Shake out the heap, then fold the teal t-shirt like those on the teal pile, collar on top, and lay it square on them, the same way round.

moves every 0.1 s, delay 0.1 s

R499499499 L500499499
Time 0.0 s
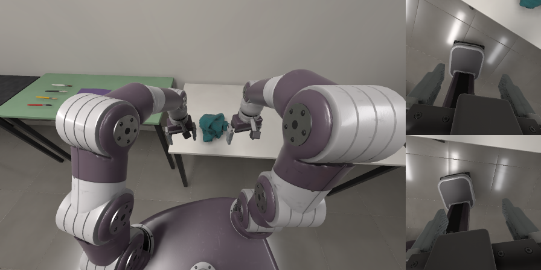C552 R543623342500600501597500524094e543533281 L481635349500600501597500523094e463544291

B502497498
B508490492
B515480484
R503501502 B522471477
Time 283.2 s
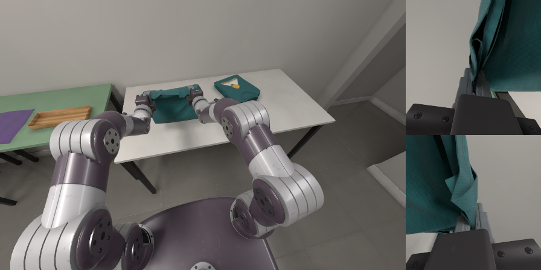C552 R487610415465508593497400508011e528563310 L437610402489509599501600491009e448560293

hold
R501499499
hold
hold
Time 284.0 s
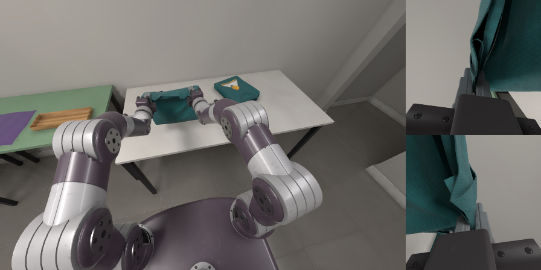C552 R487612415465508593497400508011e528564310 L437612402489509599501600491009e448560293

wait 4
B500499500
B500496501
B501490502
B503484503
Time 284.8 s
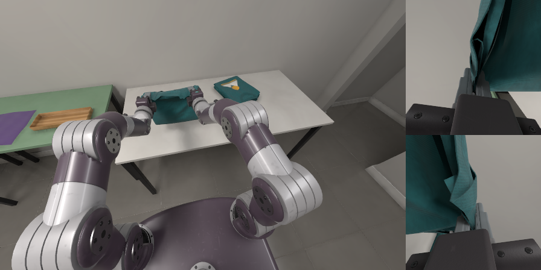C552 R488611415465508593497400508011e528564310 L437612402489509599501600491009e448560293

B504478504
B504472506
B504467507
B505462508
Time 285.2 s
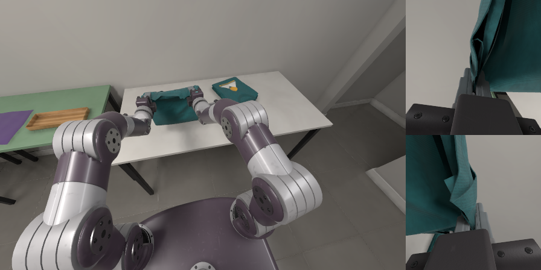C552 R488612415465508593497400508011e527564310 L437612402489509599501600491009e447560293

B506457508
B507452509
B508448510
B509445511
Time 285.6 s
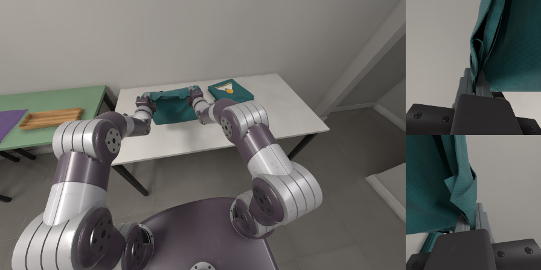C552 R488611415465508593497400508011e526564310 L437612402489509599501600491009e446560293

B509440512
B509437513
B510434514
B511431514
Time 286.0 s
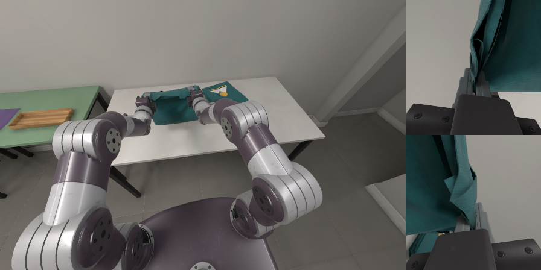C552 R487611415465508593497400508011e525564309 L437612402489509599501600491009e445560292

B511428514
B511428514
B511426515
B511425515
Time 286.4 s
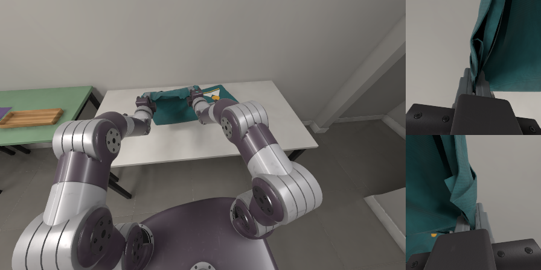C552 R487612415465508593497400508011e525564309 L437612402489509599501600491009e444560292

B512425515
B512424515
B512425515
B511427515
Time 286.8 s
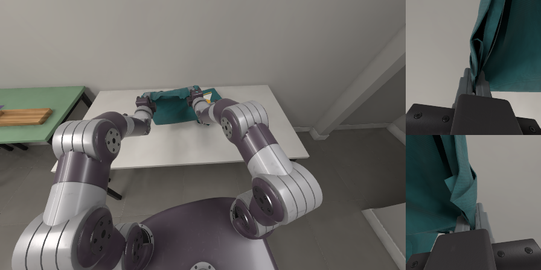C552 R487612415465508593497400508011e524564309 L437612402489509599501600491009e444560292

B511428514
B510430514
B510432514
B510434513
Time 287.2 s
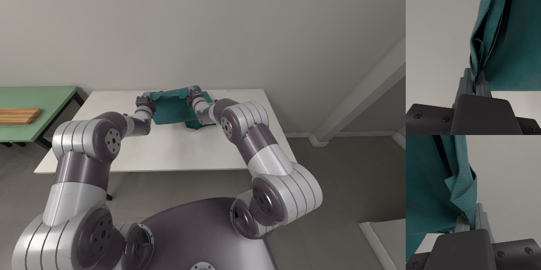C552 R487611415465508593497400508011e525564309 L436611402489509599501600491009e444560292

L500499499 B510437512
B509441512
B508445511
B507449510
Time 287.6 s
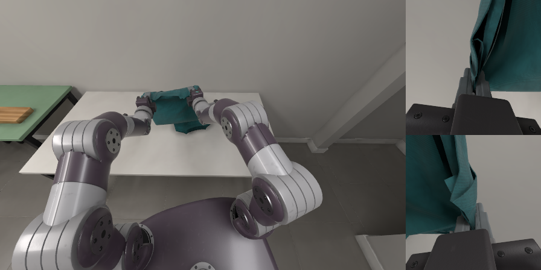C552 R487612415465508593497400508011e525564309 L436612402489509599501600491009e444560292

B507453509
B507458509
B506463508
B504468506
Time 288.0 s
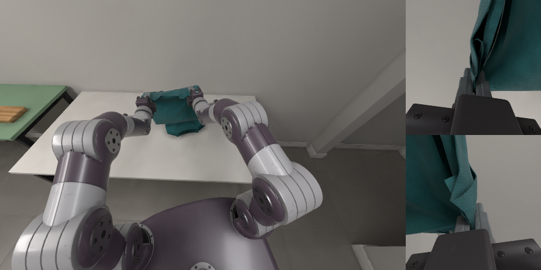C552 R487611415465508593497400508011e526564309 L436611402489509599501600491009e445560293

B503474505
B503480504
B503485503
B501491502
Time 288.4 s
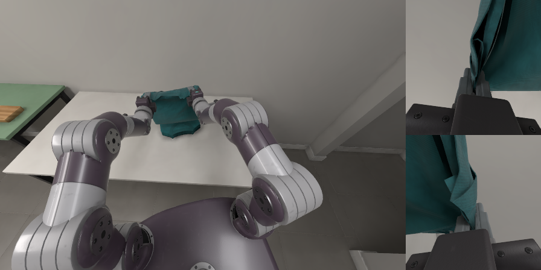C552 R487611415465508593497400508011e526564310 L436611402489509599501600491009e446560293

hold
hold
hold
hold
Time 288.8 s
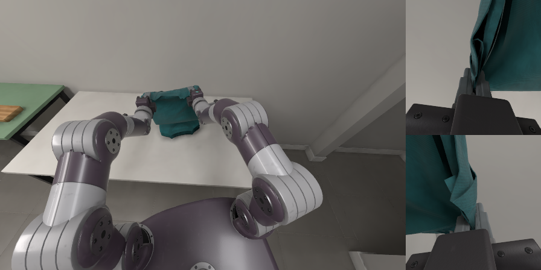C552 R487611415465508593497400508011e528564310 L437611402489509599501600491009e448560293

hold
hold
hold
hold
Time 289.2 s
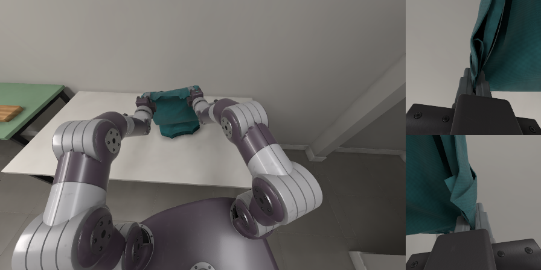C552 R487612415465508593497400508011e528564310 L437612402489509599501600491009e448560293

hold
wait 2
B501500500
B509502501
B522506501
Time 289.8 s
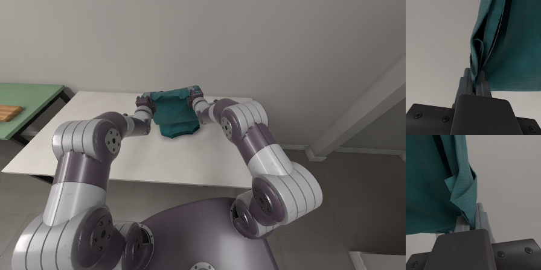C552 R487611415465508593497400508011e528564310 L437611402489509599501600491009e448560293

B536511502
B546515503
B550516503
B547515502
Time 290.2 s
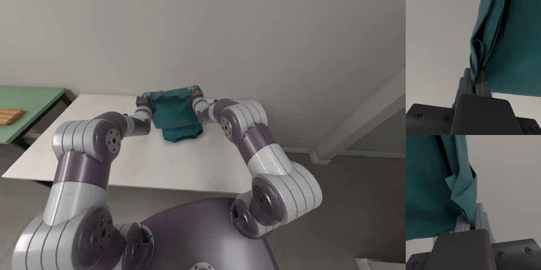C552 R487611415465508593497400508011e527564312 L436611403488509599501600491009e447561295

B538512502
B523507501
hold
hold
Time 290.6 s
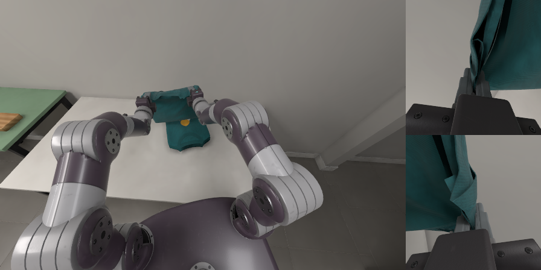C552 R488612413465509593497400508011e530563307 L437612401489509599501600491009e449560290

hold
hold
hold
hold
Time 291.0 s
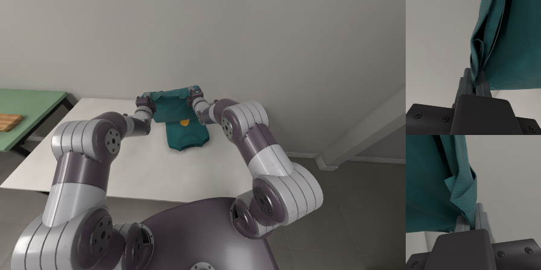C552 R487611415465508593497400508011e527564311 L436611402489508599501600492009e447560294

hold
hold
R501498497
hold
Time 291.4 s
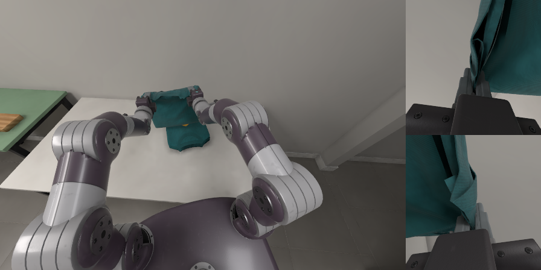C552 R487611415465508593497400508011e528564310 L437611402489509599501600491009e448560293

hold
hold
hold
hold
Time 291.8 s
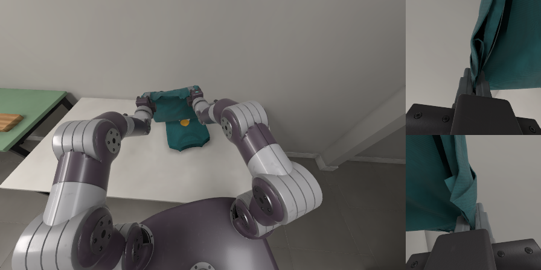C552 R487612415465508593497400508011e528564310 L437612402489509599501600491009e448560293

hold
hold
hold
hold
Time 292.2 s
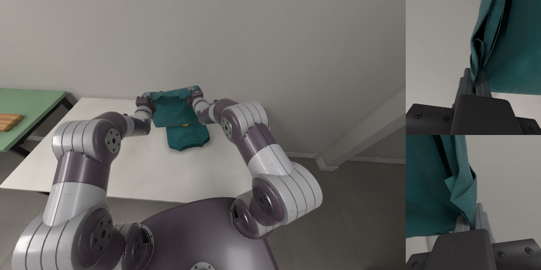C552 R487612415465508593497400508011e528564310 L437611402489509599501600491009e448560293

hold
hold
hold
hold
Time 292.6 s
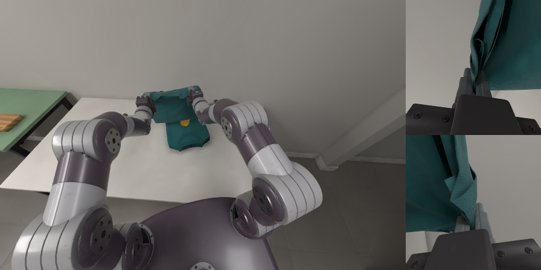C552 R487612415465508593497400508011e528564310 L437611402489509599501600491009e448560293

hold
hold
hold
hold
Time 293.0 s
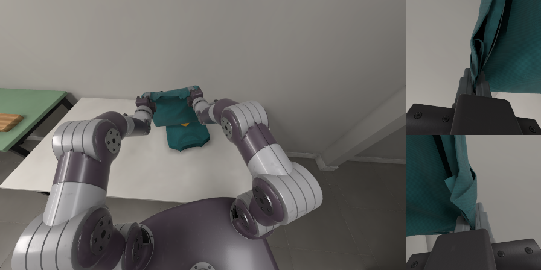C552 R487612415465508593497400508011e528564310 L437611402489509599501600491009e448560293

hold
hold
hold
hold
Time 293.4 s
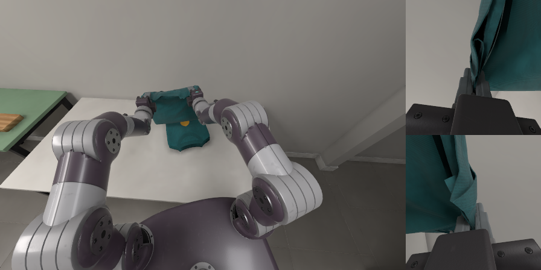C552 R487612415465508593497400508011e528564310 L437611402489509599501600491009e448560293

hold
hold
hold
hold
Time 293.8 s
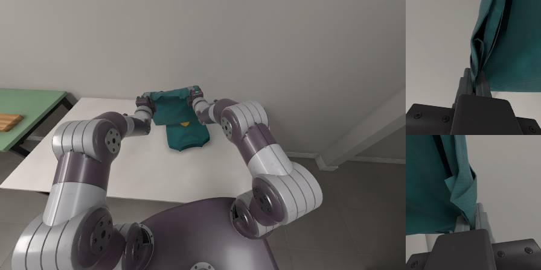C552 R487612415465508593497400508011e528564310 L437611402489509599501600491009e448560293

hold
hold
hold
hold
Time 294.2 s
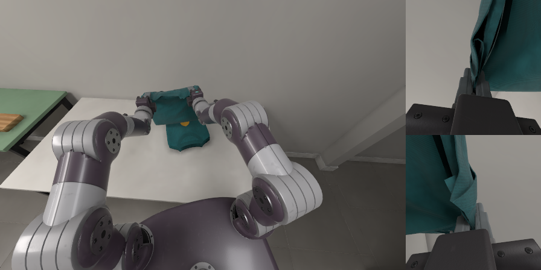C552 R487612415465508593497400508011e528564310 L437611402489509599501600491009e448560293

hold
hold
hold
hold
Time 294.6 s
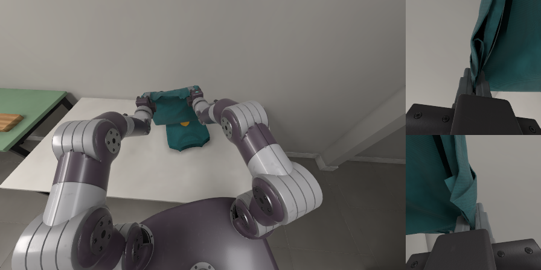C552 R487612415465508593497400508011e528564310 L437611402489509599501600491009e448560293

hold
R500499501 L500499501
R500500504 L500500503
R501501508 L500501508
R501502513 L500502512
